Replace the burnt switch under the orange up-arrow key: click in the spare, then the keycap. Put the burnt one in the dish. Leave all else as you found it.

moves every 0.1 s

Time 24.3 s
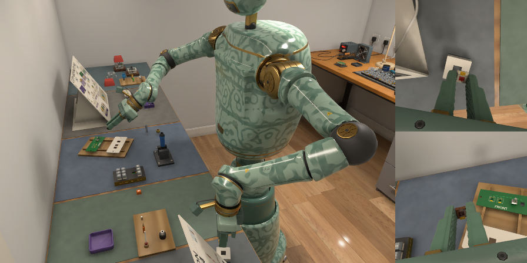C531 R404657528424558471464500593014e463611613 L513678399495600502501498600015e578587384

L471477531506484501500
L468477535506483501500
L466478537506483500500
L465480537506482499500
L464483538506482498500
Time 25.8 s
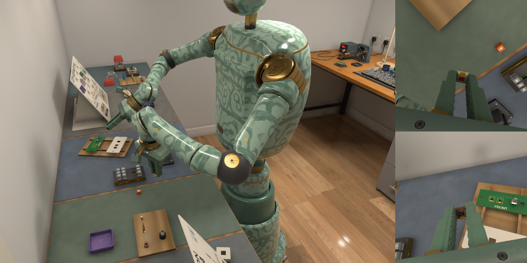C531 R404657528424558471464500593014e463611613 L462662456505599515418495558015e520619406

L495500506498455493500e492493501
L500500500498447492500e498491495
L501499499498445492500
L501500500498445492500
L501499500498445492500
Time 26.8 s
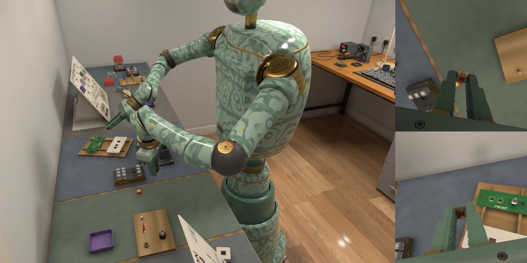C531 R404657528424558471464500593014e463611613 L461663457505599515475516405015e516610403

L480506523497477495500
L472509531496484496500
L469511534495484497500e467505539
L469514534495484499500
L470517534494484500500
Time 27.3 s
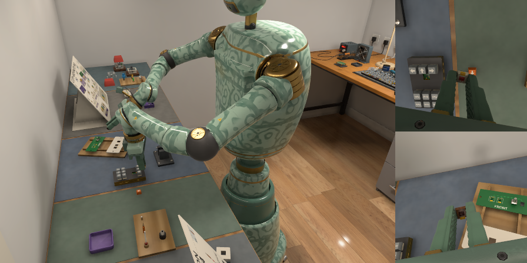C531 R404657528424558471464500593014e463611613 L446669474508599509506509401015e500610421

L470519533494484501500
L471521532494485502500
L475520528495486503500
L481517522496489503500
L489510512497494502500
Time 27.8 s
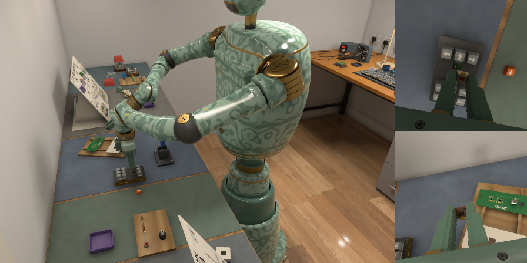C531 R404657528424558471464500593014e463611613 L435678487504600502529501404015e491612444

hold
L500500500500500501500
hold
hold
L501505502
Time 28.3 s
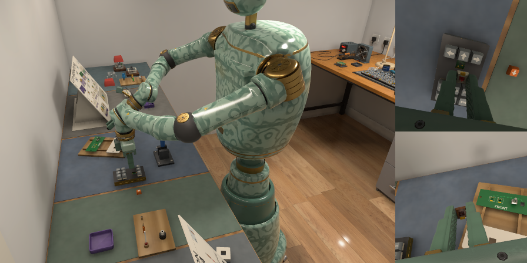C531 R404657528424558471464500593014e463611613 L434679488503600501530500405015e491612446

L502511503501501499500
L502514502
L501512500
L501510500
L501508500
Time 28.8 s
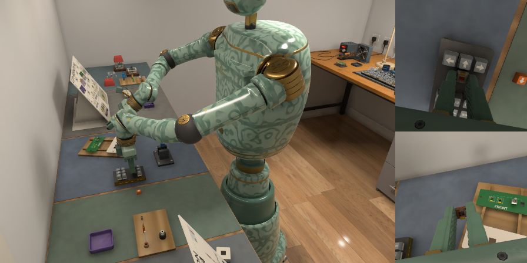C531 R404657528424558471464500593014e463611613 L434685489504600502529500404015e491615449

hold
hold
hold
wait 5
L500501501499501501500
L500502501
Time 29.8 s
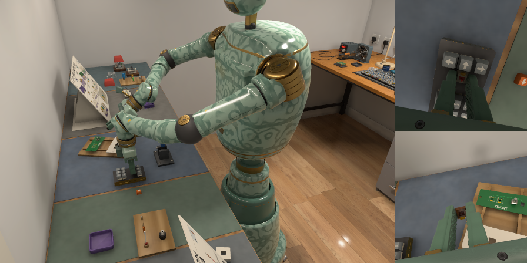C531 R404657528424558471464500593014e463611613 L434686489503600501529500404015e491615449

L501503501
L501503500
L501503500
hold
hold
L500502500
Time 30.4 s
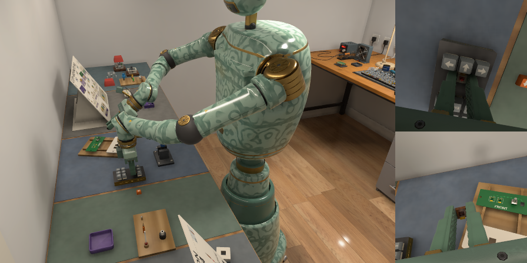C531 R404657528424558471464500593014e463611613 L434687489503600501528500404015e492616450

L500504500
L500506500
L500507500
hold
hold
L501505500
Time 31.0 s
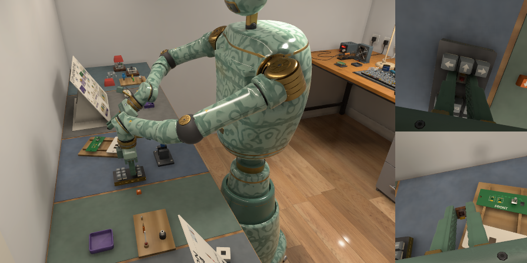C531 R405657528424558471464500593014e463611613 L434688489503600501528500404015e492616450

L501503500
L500500500
L500498500
hold
hold
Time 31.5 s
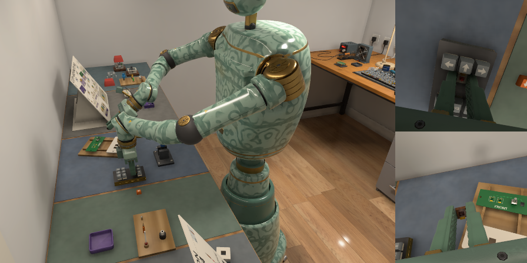C531 R404657528424558471464500593014e463611613 L434688489503600501528500404015e492616450

L500498500500500500513
hold
hold
hold
L501497500
L501484499
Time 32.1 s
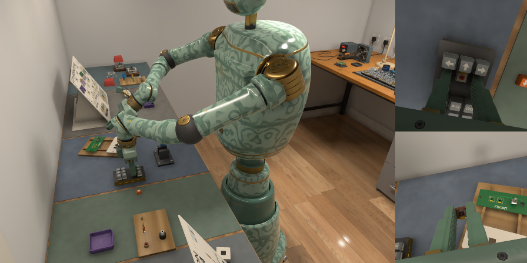C531 R404657528424558471464500593014e463611613 L434687489503600501528500404028e492616450

L503472494
L508476478
L514489462501500499500
L517497453
L517502454
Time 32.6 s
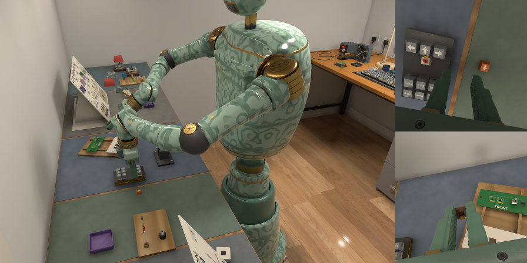C531 R404657528424558471464500593014e463611613 L439678473504600502528501404028e495614433

L513512467
L507520482
L503516492500500499500
hold
hold
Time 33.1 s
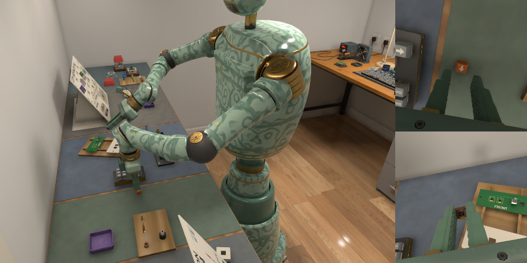C531 R404657528424558471464500593014e463611613 L442684466505600502529501404028e500617427

hold
L502509501
L502518502499500499500
L502521501
L501516501
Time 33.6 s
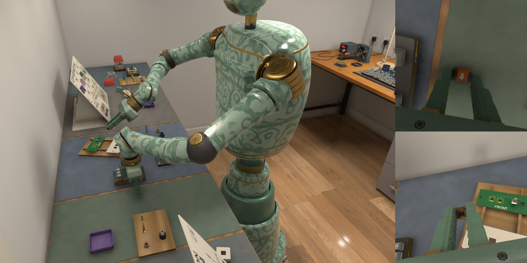C531 R404657528424558471464500593014e463611613 L442691466506600501528500404028e500619429

L501510500
L500504500
hold
hold
L501499500500500501472
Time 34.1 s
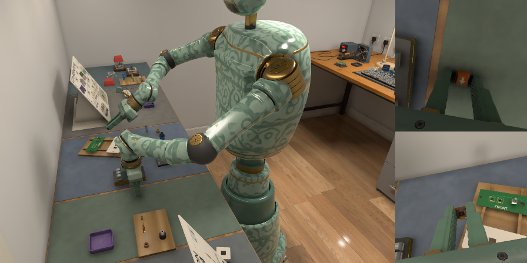C531 R404657528424558471464500593014e463611613 L442693466505600501529500404028e500620430

hold
hold
L500500500
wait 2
L500483500
L500467502
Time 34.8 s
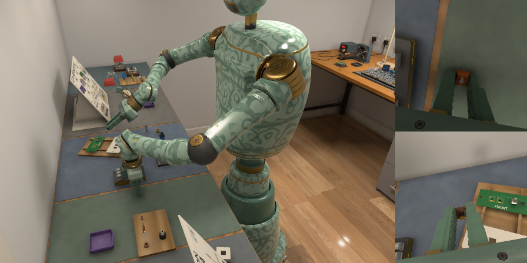C531 R404657528424558471464500593014e463611613 L442691466505600501529500404017e501620429

L496463512
L492472525
L487485536
L485495541
L486500540500499500500
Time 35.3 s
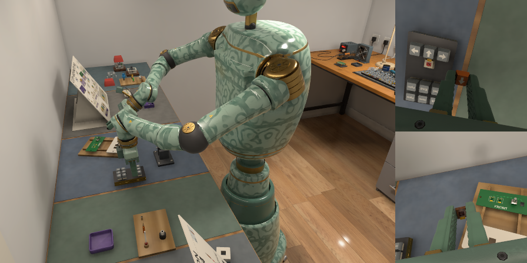C531 R404657528424558471464500593014e463611613 L438679480505600501529500404017e494614437

L488500534
L493500521
hold
L500499500500500500500
hold
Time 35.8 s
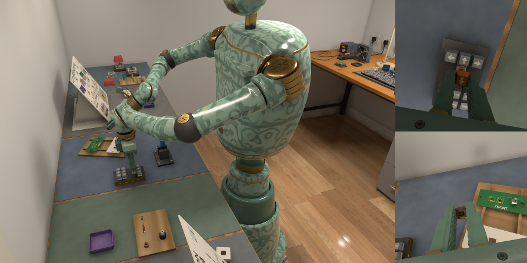C531 R404657528424558471464500593014e463611613 L435679489505600501529500404017e491613447

hold
L500504500
L500509500501500500500
L500511500
L500510501
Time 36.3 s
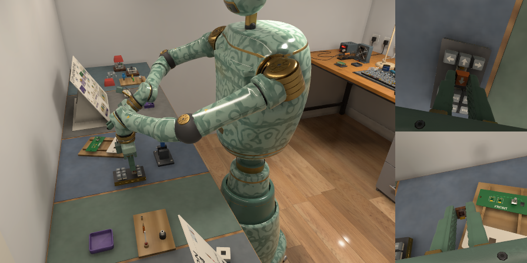C531 R404657528424558471464500593014e463611613 L434682489506600502529500404017e491614449

L500508501
L501506500
L501504500
L500504500
L500502500
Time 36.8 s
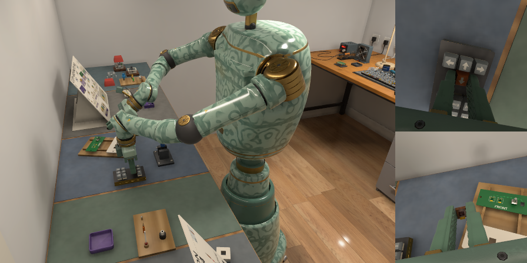C531 R404657528424558471464500593014e463611613 L435686489506600502529500404017e492616450

hold
hold
L500503500
L500504500
L500506500
L500508500
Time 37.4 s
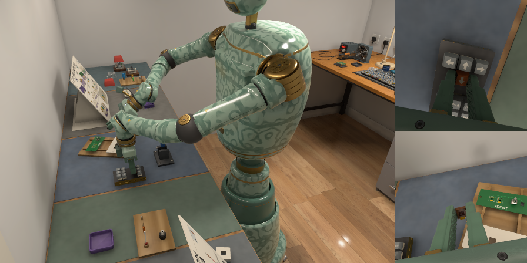C531 R405657528424558471464500593014e463611613 L434686489505600502529500404017e491616451

L500510500
L500511500500500500500
hold
hold
hold
L500507501
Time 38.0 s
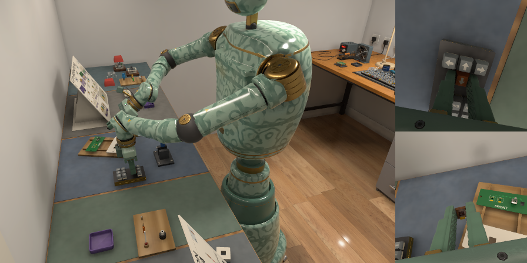C531 R405657528424558471464500593014e463611613 L434686489506600502529500404017e491616451

L500504501
L500501501
L500499501
L500498501
hold
hold
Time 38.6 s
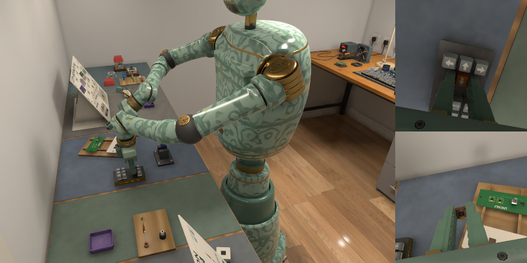C531 R404657528424558471464500593014e463611613 L435686489506600502529500404017e492616450

L500498501500500500523
hold
hold
hold
L501497499
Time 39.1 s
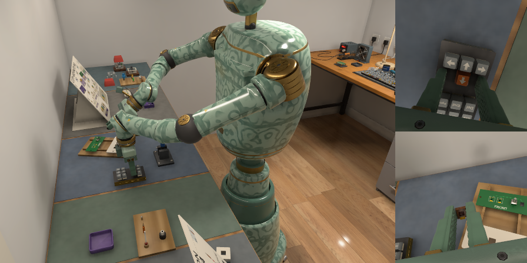C531 R404657528424558471464500593014e463611613 L434686490506600502529500404040e491616451

L501491500
L500484500
L500478500
R501501491500499501500e496500492 L502478497500500503500e500490482
R502504475500497501500 L504483493499500510500
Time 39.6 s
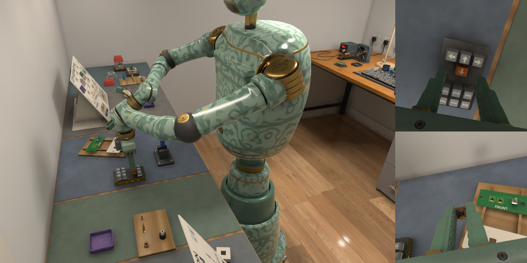C531 R404657528424558471464500593014e463611612 L434679489505600502529500404040e491613446

R503506460500495501500 L507485485498500515500
R504508451500493501500 L512483479498500518500
R504508448500492501500 L516477475497500519500
R505508448500491501500 L519474473497499519500
R505508448500490501500 L520473471496499519500
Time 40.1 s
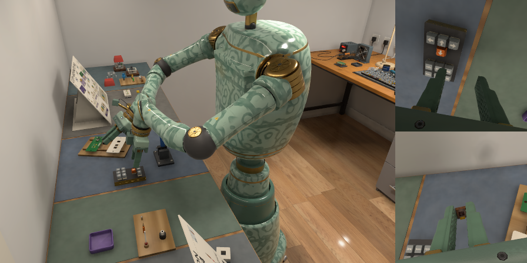C531 R405661505427557463454499589014e458616594 L440669480476597498528506404040e500611422

R505508448499489500500 L521474471496500519500
R505508448500488498500 L520475471496500519500
R506509448502487497500 L519475472497500519500
R505508452503488496500 L518477475497500518500
R505507459503490496500 L515480479498500516500
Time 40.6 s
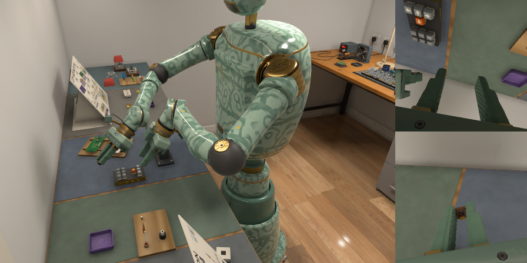C531 R407667476438560449435499576014e455615572 L450654463441581493526511404040e517610403

R504504472502492496500 L511487486499500512500
R502501487 L505493494
hold
L499499501499500500500
hold
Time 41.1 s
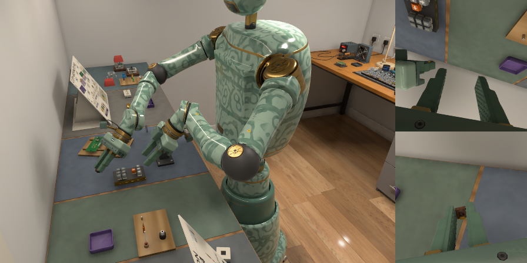C531 R408668469444563446430500572014e455613566 L453650460433574493525513404040e523610399

hold
B500502500
B500509500
B500519500
B499529500
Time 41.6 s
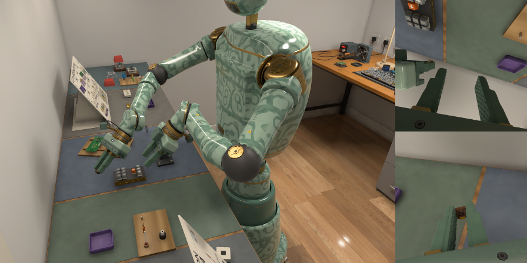C531 R409668466444563446430500572014e456613562 L454650457433574492525512404040e524610395

B499537500
B499544499
L501500500 B499550499
B498553500
B498555500
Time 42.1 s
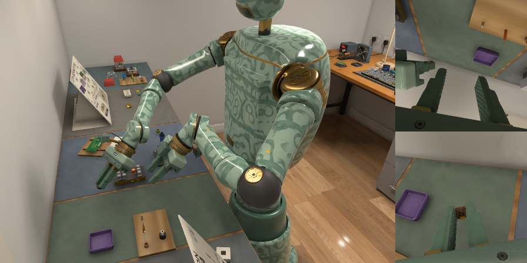C531 R416668443444563446430500572014e463613540 L461651434433574493525513404040e531610373

B499554500
B499551499
B499546500
B499541500
B499533500
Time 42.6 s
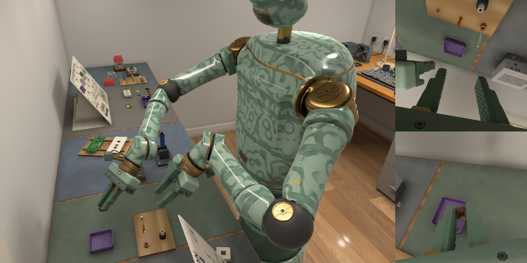C531 R424668419444563446430500572014e471613516 L470651410433574493525513404040e539610349

B499523500
B500513500
hold
hold
hold
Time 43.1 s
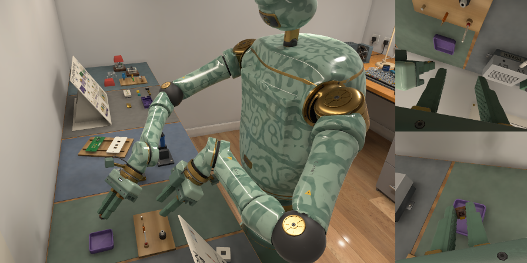C531 R426668413444563446431500572014e473613510 L472651404433574493524513404040e541610343

hold
hold
hold
hold
R497512496
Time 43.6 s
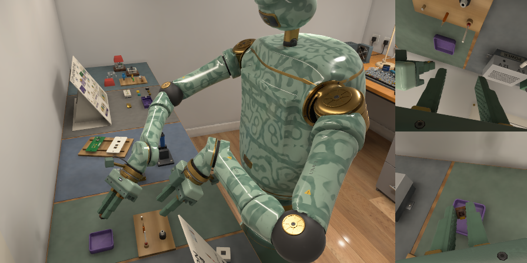C531 R426668413444563446430500572014e473613510 L471651404433574493525513404040e541610343

R494526491
R493535488
R494536489
R497531493
R500525498
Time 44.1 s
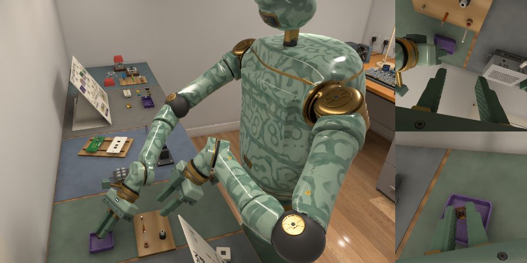C531 R423684408444563446430500572014e479619499 L471651404433574493525513404040e541610343

R501518500
R501511500
hold
hold
R500500500
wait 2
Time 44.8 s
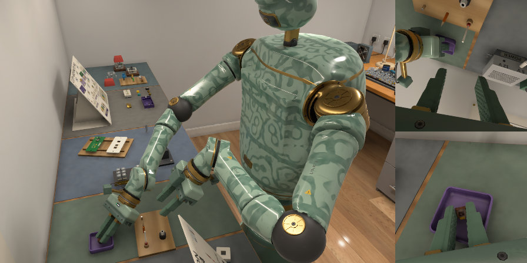C531 R423689408444563446430500572014e482622496 L472651404433574493525513404040e541610343

R500500500500500500517
hold
hold
hold
R501497500
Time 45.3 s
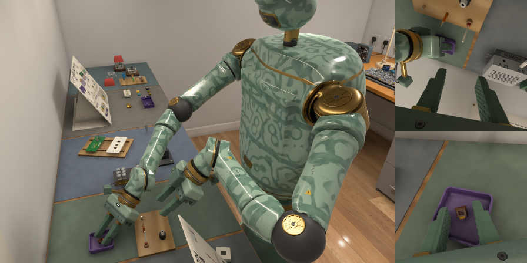C531 R423689408444563446430500572031e482622496 L472651404433574493525513404040e541610343

R502484502
R504469504
R507459508
R511456511
R511460511
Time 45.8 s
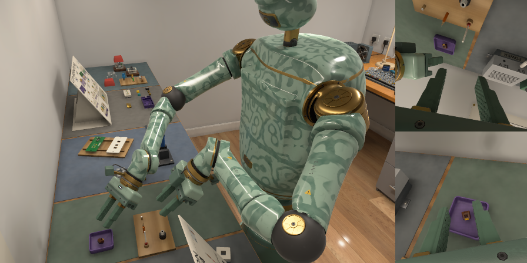C531 R426671412444563446431500572031e475616506 L471651404433574493524513404040e541610343

R509467509
R505480505
hold
hold
hold
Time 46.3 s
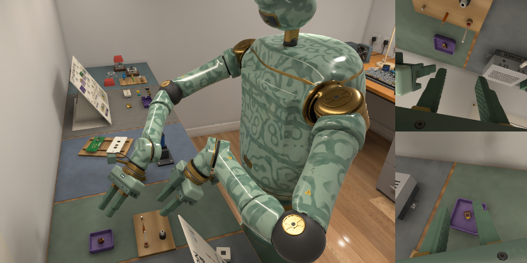C531 R428665413444563446430500572031e473612512 L471651404433574493525513404040e541610343

hold
hold
hold
hold
hold
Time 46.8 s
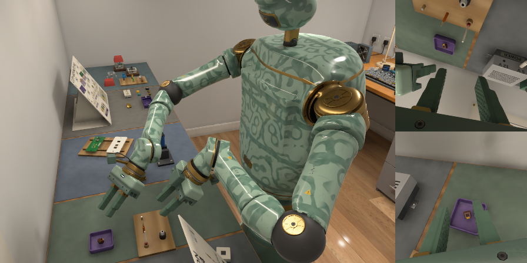C531 R428665413444563446430500572031e473612512 L471651404433574493525513404040e541610343

done
